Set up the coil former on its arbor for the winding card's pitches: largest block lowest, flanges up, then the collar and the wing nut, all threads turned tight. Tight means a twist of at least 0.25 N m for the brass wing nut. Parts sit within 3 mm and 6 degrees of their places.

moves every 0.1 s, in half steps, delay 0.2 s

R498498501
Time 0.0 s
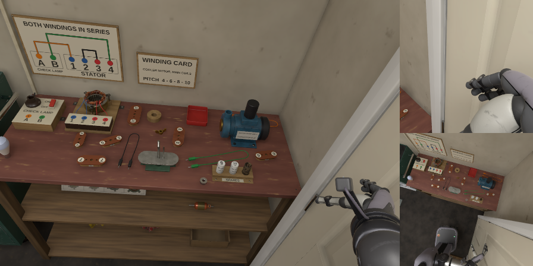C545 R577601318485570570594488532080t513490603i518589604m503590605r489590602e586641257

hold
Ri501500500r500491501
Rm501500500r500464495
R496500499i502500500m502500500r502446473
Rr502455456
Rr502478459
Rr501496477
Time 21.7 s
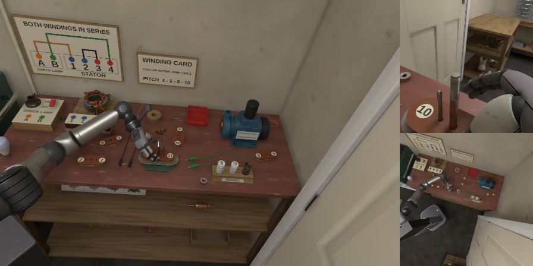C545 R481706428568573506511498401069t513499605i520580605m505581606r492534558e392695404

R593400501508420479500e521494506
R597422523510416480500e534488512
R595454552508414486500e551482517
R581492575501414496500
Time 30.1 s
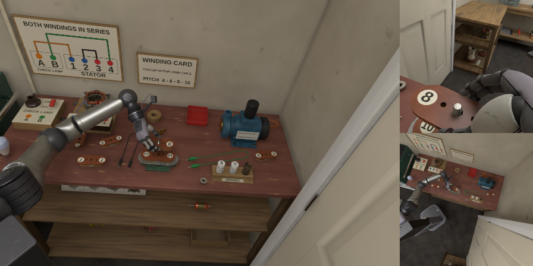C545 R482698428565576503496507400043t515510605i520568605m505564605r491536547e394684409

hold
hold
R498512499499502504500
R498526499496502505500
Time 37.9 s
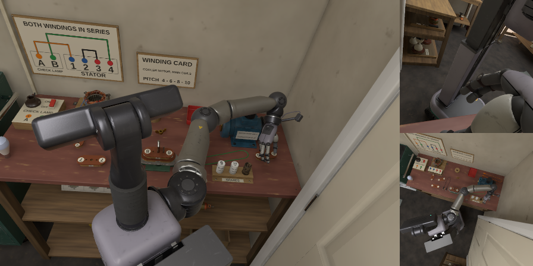C545 R588688415532591472433500426050t513510605i520574606m505572605r492534555e521654418

R479532546530600513500e589446444
R486534548529602506500e570460451
R495536548526602503500e551472460
R503536547523602498500e533478472
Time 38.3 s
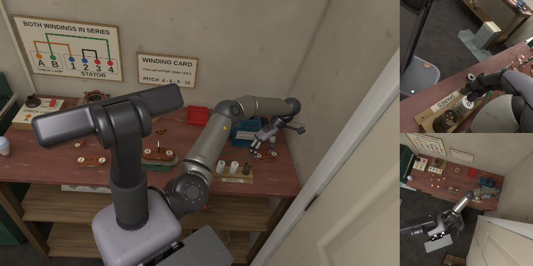C545 R583694422508597476405501470057t513504605i520574606m505574605r492534555e536638410

R512536545522604496500
R523534544519604493500
R532534542515604492500
R543532539512604493500
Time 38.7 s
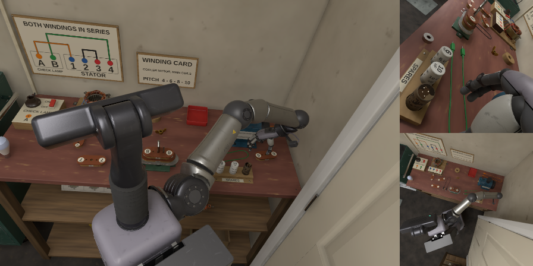C545 R583701431497600491406501534057t513504605i520574606m505574605r492534555e543634404

R554532536508604492500
R561530534506598493500
R562528530504588495500
R557528525501570496500
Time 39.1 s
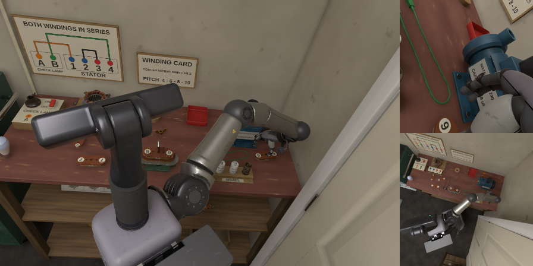C545 R590706438498600498441500580057t513504605i520574606m505574605r492534555e543633404

R547528517501550498500
R533520509501528498500
hold
R506504502501504498500
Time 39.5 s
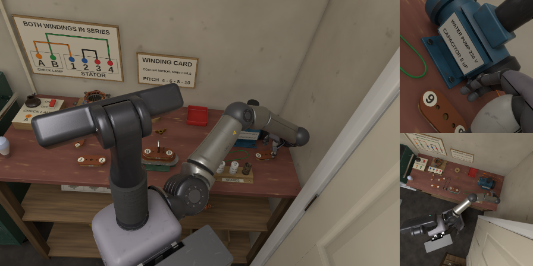C545 R600711442499600499475500597057t513504605i520574606m505574605r492534555e544635404

R500500500
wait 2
R496500507
R494506515
R495518519
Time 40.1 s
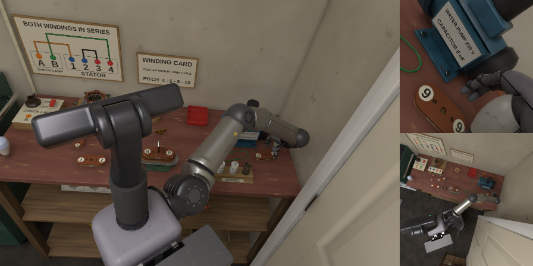C545 R601712443500600500479500598057t513504605i520574606m505574605r492534555e545636404

R495530519
R496540513
R497546510
R499544504
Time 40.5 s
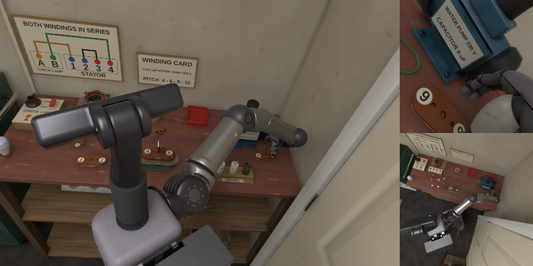C545 R601714445500600500479500598057t513504605i520574606m505574605r492534555e545638404

R499538502
R498526499
R498518499
hold
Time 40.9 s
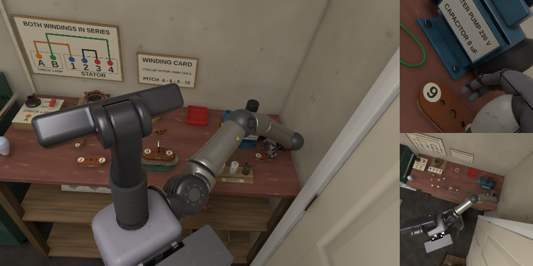C545 R601722447500600500478500598057t513504605i520574606m505574605r492534555e548642404

hold
hold
hold
R498498501t500508500i500494500m500492500
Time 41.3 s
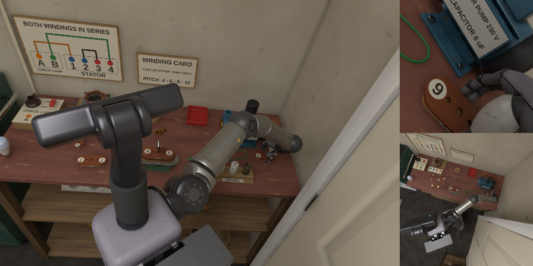C545 R601725447500600500478500598057t513504605i520574606m505574605r492534555e548644404

R497498503t500511500i500490500m500488500
R497498503501500498500t500511500m500488500
Rt500510500i500489500m500489500
R498498501t500503499i500499499m500499499
Rt501513498i499497499m500496498r500500498
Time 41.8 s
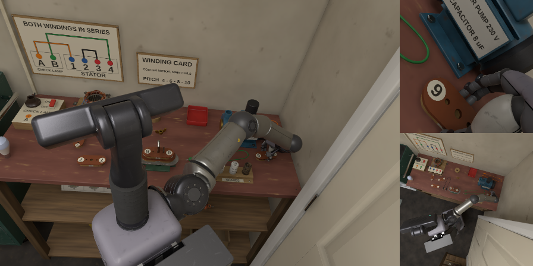C545 R601725447500600500478500598042t513511605i520567606m505566606r492534555e548644404

Rt502522496i499494498m500493497
R498494499t501522496i499491499m500491498r500500497
R496476499t501522495i499488498m500488497
R488452497502502501500m500487497r500500498
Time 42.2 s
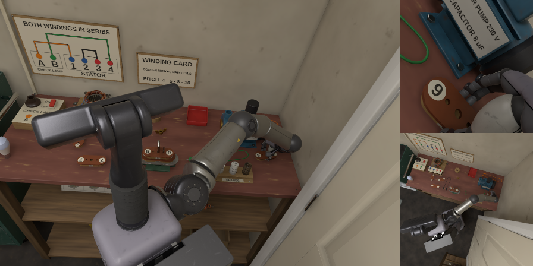C545 R601725448501600500478500598041t513512604i520566605m505566605r492534554e548644404

R469426493500506500500r500500498
R444406486500512500500r500500498e427418515
R414394482500516500500e397396510
R391388475500520500500m499488497r500500498
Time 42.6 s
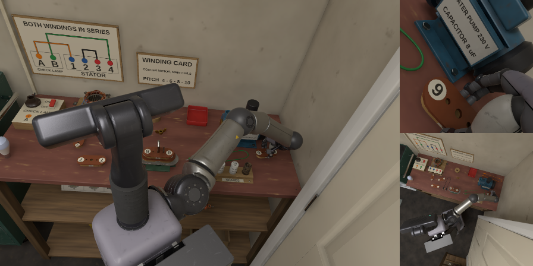C545 R599719447500600500480500598040t513513604i520566605m506565605r492534552e545640405

R377388471500524500500
R371390470500524500500
R377398471499522502500r500501498
R389410473499518502500
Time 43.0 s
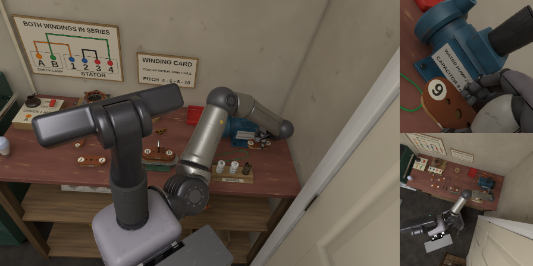C545 R587704445501600501488500599040t513513604i520565605m505565605r492534550e526622406

R412428479
R436448484
R461468491r499501499
R481484495498502499500
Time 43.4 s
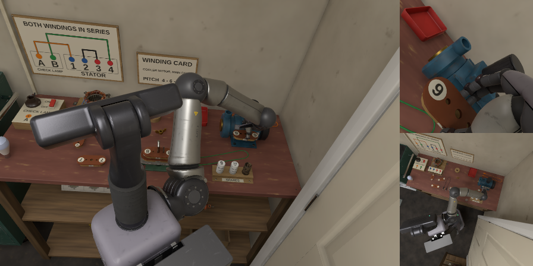C545 R566687440501600501501499600040t513513604i520565605m505565605r492535548e503611401

hold
hold
hold
B500501500
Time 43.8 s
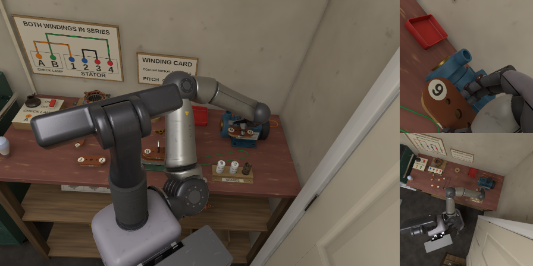C545 R561683439501600500502500600040t513513604i520565605m505565605r491536547e497610399

B503505500
B508514500
B514525500
B520535499
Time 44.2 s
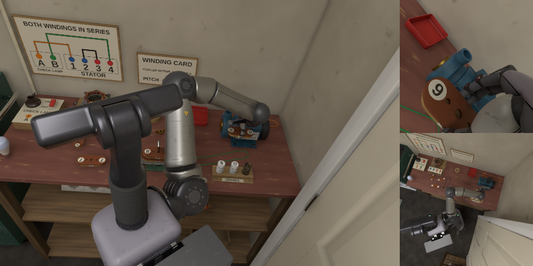C545 R561683439501600500502500600040t513513604i520565605m505565605r491536547e496610398

B524543499
B528549499
B530554499
B532557499
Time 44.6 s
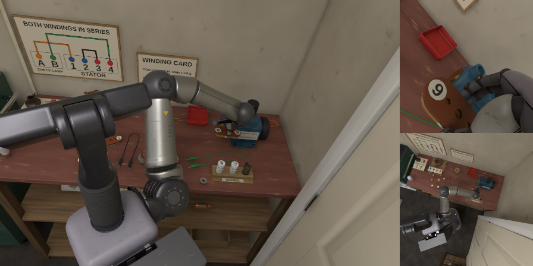C545 R545683437501600500503500600040t513513604i520565605m505565605r491536547e481610397

B533558499
B533558499
B531555499
B529551500
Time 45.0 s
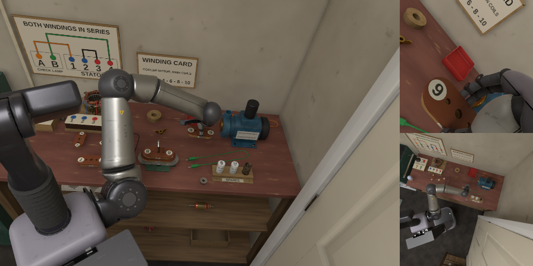C545 R522683434501600500503500600040t513513604i520565605m505565605r491536547e454610394

B525544500
B521537499
B516528499
B510518500
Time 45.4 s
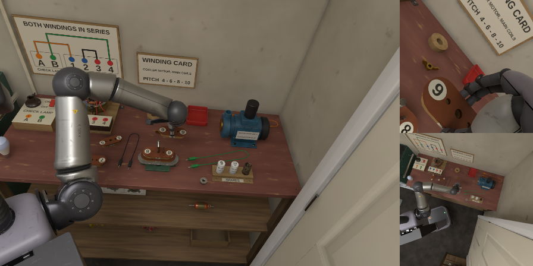C545 R493683432501600500503500600040t513513604i520565605m505565605r491536547e429610392

B504508500
hold
hold
hold
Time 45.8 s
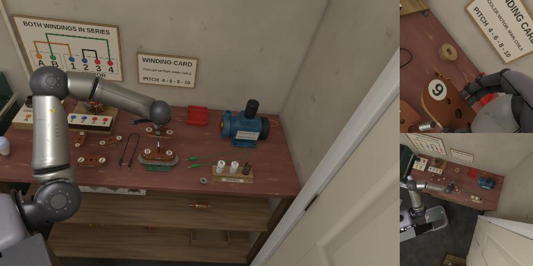C545 R483683431501600500503500600040t513513604i520565605m505565605r491536547e420610391

hold
hold
hold
hold
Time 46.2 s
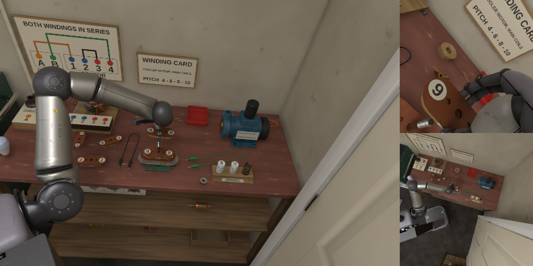C545 R484683431501600500503500600040t513513604i520565605m505565605r491536547e420610391

R496516493
R494532486499500502500
R494532486
Rt500522495
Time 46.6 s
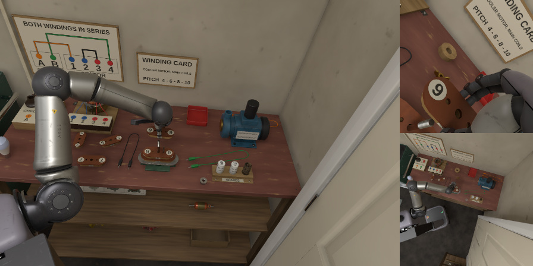C545 R484683431501600500503500600040t513513604i520565605m505565605r491536547e420610391

hold
hold
hold
hold
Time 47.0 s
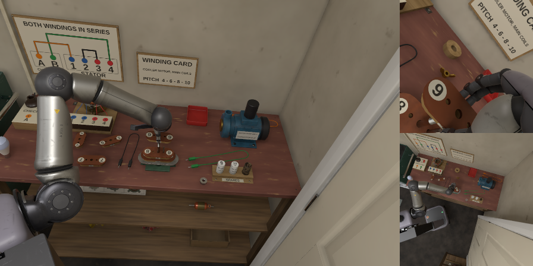C545 R483688429500600500503500600040t512513604i520565605m505565605r491536547e421610392

R496502499501498496500
R492506498500494492500
R492508498
R494508498
R497508497
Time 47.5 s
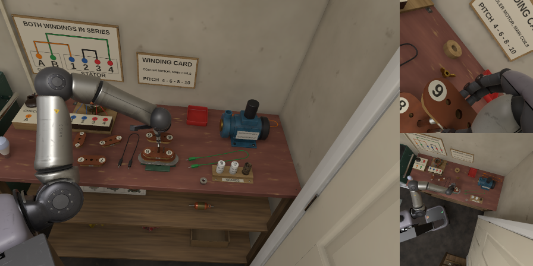C545 R483688429501600500503500600040t512513604i520565605m505565605r491536547e420611392

R499508498
R499508498
R498508499
R498508499
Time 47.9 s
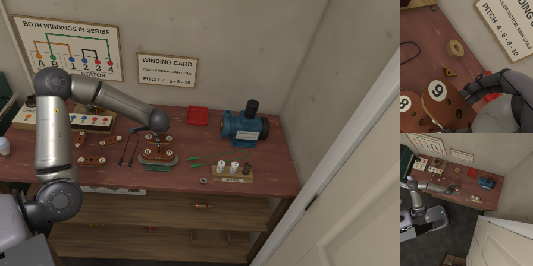C545 R483690429503600500501500600040t512513604i520565605m505565605r491536547e420611392

R498510499t502522495m500487496
R499512498
R499512498
R499514498
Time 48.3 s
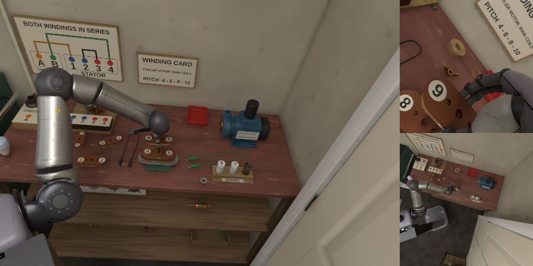C545 R482691429503600500501500600040t512513604i520565605m505565605r491536547e420612393

R500512500499500502500
R501512502497500503500
R503510503494500507500
R503510503494500507500
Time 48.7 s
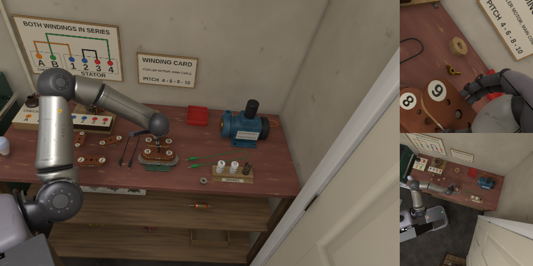C545 R482694429503600499501501600040t512512604i520565605m505565605r491536547e421612393

R503510503t503523496i500490499
R501512502497500503500
R501514502
R500516500
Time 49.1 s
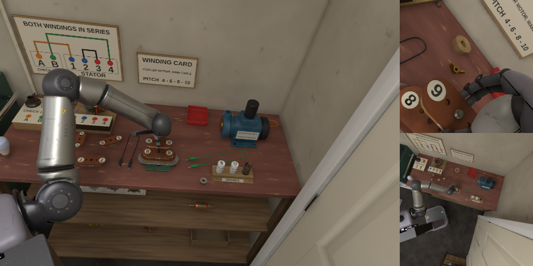C545 R483696429500600497500503600040t513512604i520564605m505564605r491536547e424614395

R500514500
R498514499502500499500i499492498m499490497
R498514499503500497500
R497514497503500497500
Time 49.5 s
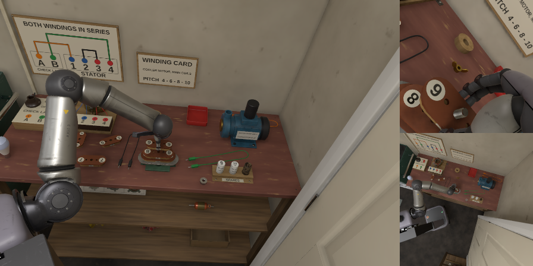C545 R483698429499600496500504600040t514511605i521564606m505564605r491536547e425615396

R497514497503500497500
R497514497503500497500
R497514497503500497500t500524494i499491499
R497514497503500497500
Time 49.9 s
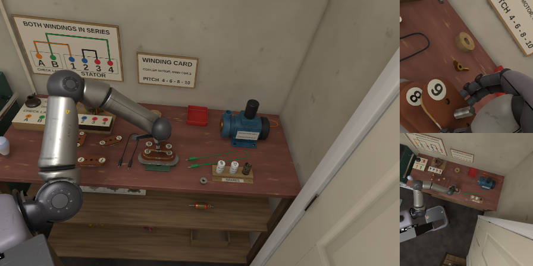C545 R483701429500600497501503600040t514511605i520565605m505564605r491536547e425615396

R497514497503500497500
R497514497503500497500
R497512497t500522495
R496510499
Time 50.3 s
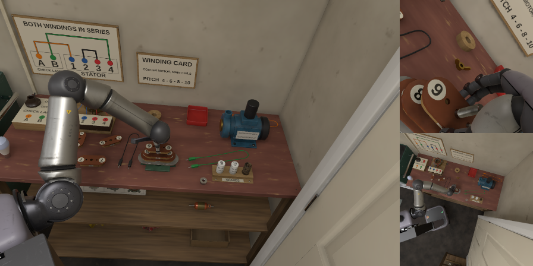C545 R483703429502600499501501600040t513512604i520565605m505565605r491536547e426616397

R496508499
hold
R499504498
hold
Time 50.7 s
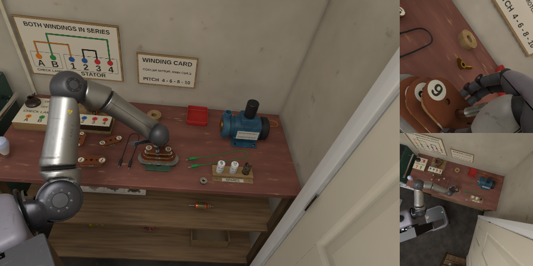C545 R483705429503600500501500600040t513512604i520565605m505565605r491536547e426616397

hold
hold
R498498499501500498500
Re513484489
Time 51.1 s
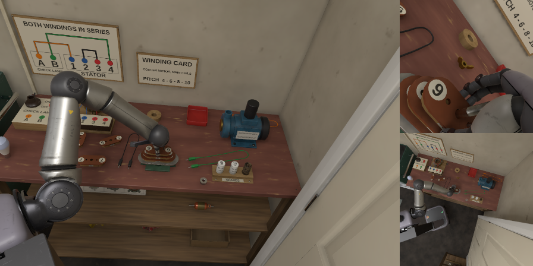C545 R483706429503600500501500600040t513512604i520565605m505565605r491536547e426617397

Re532468474
Re550454462
Re559452454
Re562456451
Re554466457
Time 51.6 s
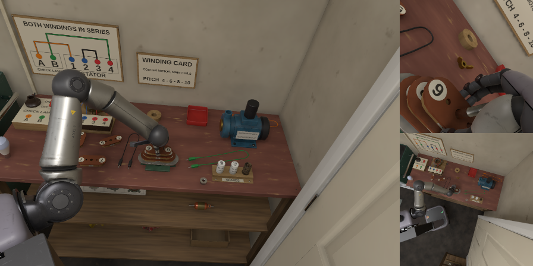C545 R482706429504600500501500600040t513512604i520565605m505565605r491536547e430613394

hold
hold
hold
hold
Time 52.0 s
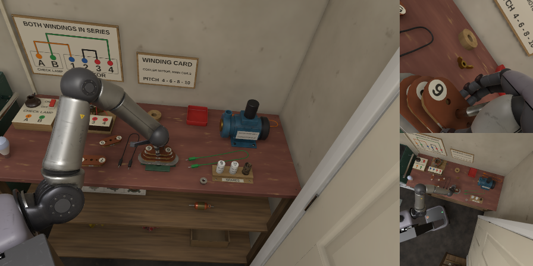C545 R483706429504600500501500600040t513512604i520565605m505565605r491536547e438606387

Rt500518497i499492499m500490498
Rt500507499i500497499m500496499
Rt500499500i500501500m500501500
Rt500498500i500502500m500502500
Rt500497500i500503500m500503500
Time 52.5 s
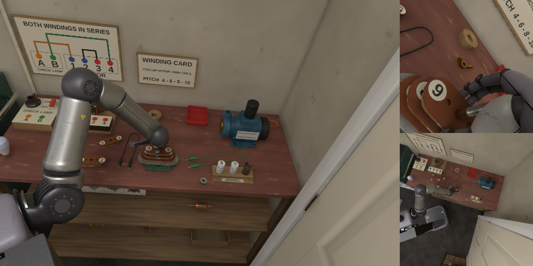C545 R483706429504600500501500600042t512511604i520566605m505566605r491536547e439606387

Rt500496500i500504500m500504500
Rt500492500i500508500m500508500r500499503
Rt500494500r501498505
Rt500497500r501498506
Rr500499505
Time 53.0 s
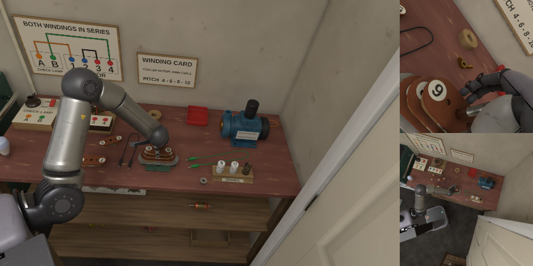C545 R483706429504600500501500600054t512505604i520572605m505572605r491535548e439606387

Rr500500504
hold
hold
R494482498501500502500
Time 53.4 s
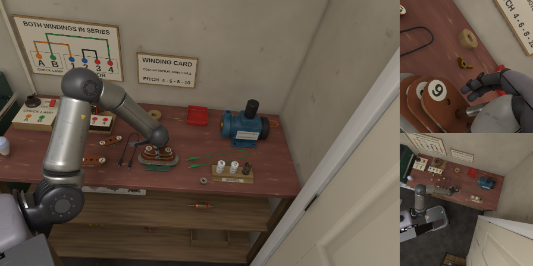C545 R483706429504600500501500600059t512503604i520575605m505575605r492534555e439606387

R487462496500500506500
R462442493501502519500e465476476
R434434490501506534500e450478478
R405448490502510552500e460480478
R386468493502512567500e472490490
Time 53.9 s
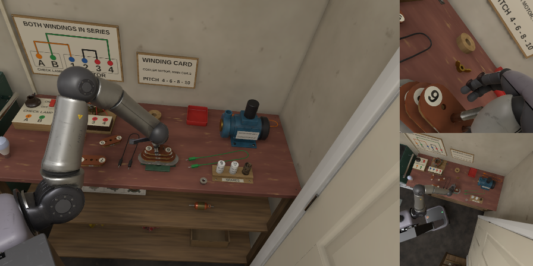C545 R481702429500600500501500600059t512503604i520575605m505575605r492534555e437604385

R376494496505516578500e501500498
R373512501508520581500e510514517
R372528512511526578500e524518524
R369540521511532570500e530522525
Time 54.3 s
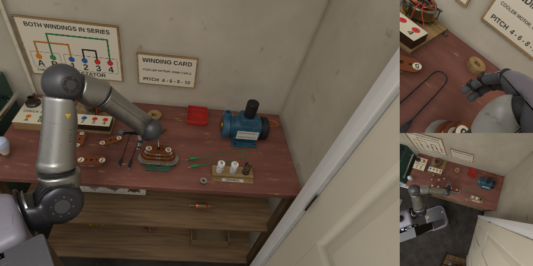C545 R463695427468595503507500600059t512503604i520575605m505575605r492534555e431602382

R363546528512542551500e517520521
R360548531510552532500e479518521
R367542529506562514500e442512515
R377536523499570502500e402510508
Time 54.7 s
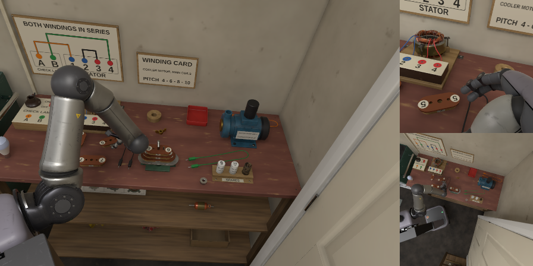C545 R443699430437576514521500598059t512504604i520575605m505575605r492534555e434605386

R391530517497576497500e367512493
R403526512495580496500e337518475
R412524508497582497500e324526454
R421522507500580500500
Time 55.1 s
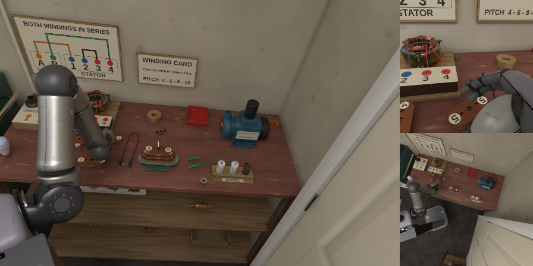C545 R420706437442570542558499582059t512504604i520575605m505575605r492534555e421606387

R428520505501578502500e356540434
R434520506503576503500e404538458
R437520509503576505500e452536493
R445522509501572504500e483536524
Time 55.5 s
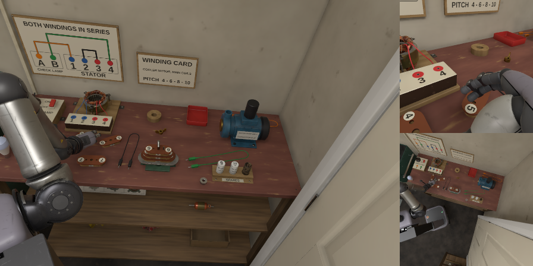C545 R408710440466571562587498549059t512504604i520575605m505575605r492534555e394611379

R459526511499560502500
R472526511498542501500
hold
R493508502500510500500
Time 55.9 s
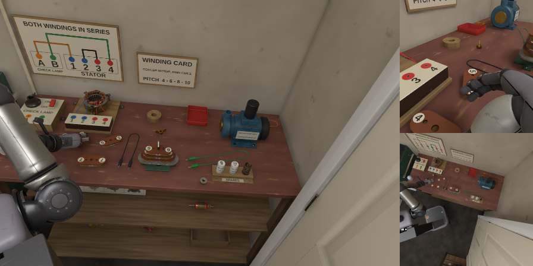C545 R399713442492569572599500512059t512504604i520575605m505575605r492534555e388617380

hold
R501498498
hold
hold
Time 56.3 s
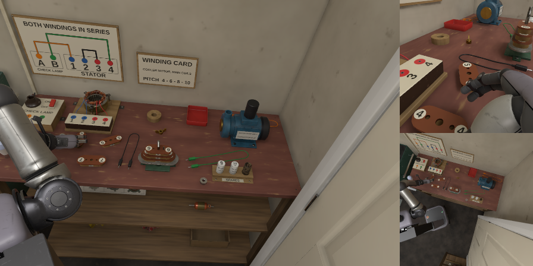C545 R397716443499570572600500502059t512504604i520575605m505575605r492534555e387620383

hold
hold
R502496501
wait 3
R499502504t500503500i500498500m500498500
R499508512498500501500t501504500
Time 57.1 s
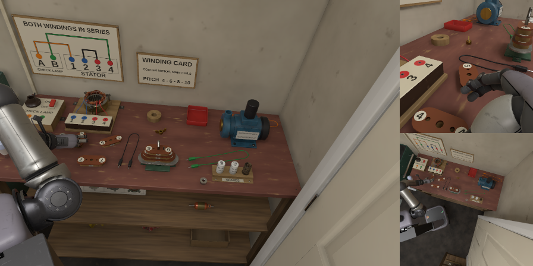C545 R398715444499570572600500502059t512504604i520575605m505575605r492534555e387620383

R500516523492500500500t501511500i500495500m500495500r500500499
R500522529487500501500t500504500i500498500m500498500r500500501
R499530533485500500500t500499500
R500532531487500501500
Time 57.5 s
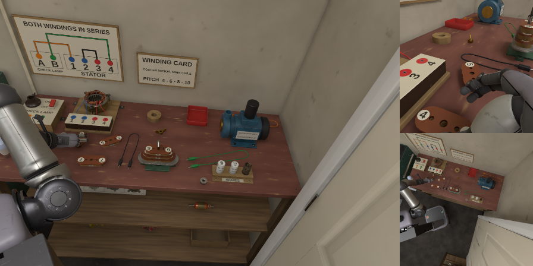C545 R397717446499571570600500501049t513510604i520572605m505572605r492534555e388621384

R499532525491500502500
R499528516
R499522510498500501500
R499516504
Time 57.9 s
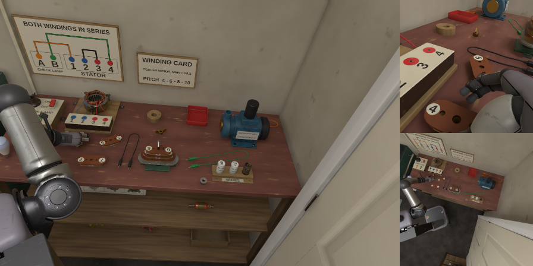C545 R397722451499576565600500501052t513507604i520572605m505572605r492534556e391625390

R499508502
hold
hold
hold
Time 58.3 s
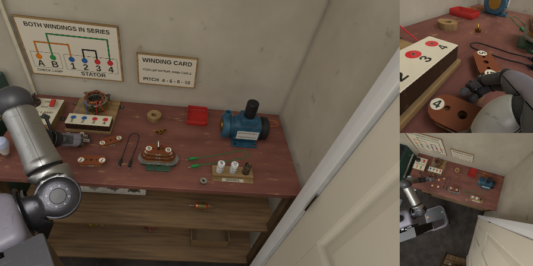C545 R397725452499576565600501501052t513507604i520572605m505572605r492534556e391628392

Rr500500499
hold
R499500498
Rr500499500
